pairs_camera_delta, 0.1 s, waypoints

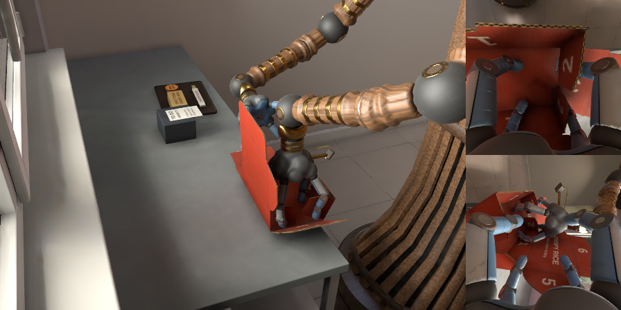R 114 -45 1406, 30 65 -70, -68 -37 -64, 116, tips 0 -66 179, 69 0 179, 0 69 179, -69 0 178. L 162 146 1315, 5 91 41, 89 15 -44, 113, tips 0 66 179, 66 0 179, 0 -67 179, -67 0 179. Base. Camera 1675, 0 -83 -56

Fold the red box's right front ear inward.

R: position x=-4 y=+8 z=+3 rotation rx=+1.6 ry=+0.0 rz=+0.6 grip=-15 thumb thumb_x=+0 thumb_y=+7 thumb_z=+0 index index_x=-8 index_y=+0 index_z=+0 middle middle_x=+0 middle_y=-8 middle_z=+0 ring ring_x=+9 ring_y=-1 ring_z=+0 | L: position x=+3 y=+10 z=+2 rotation rx=-2.0 ry=+0.3 rz=-0.7 grip=-1 thumb thumb_x=+0 thumb_y=+0 thumb_z=+0 index index_x=+5 index_y=-1 index_z=+1 middle middle_x=-1 middle_y=+2 middle_z=+0 ring ring_x=+1 ring_y=+0 ring_z=+0 | base forward=+0 left=+0 turn_left=+0.0
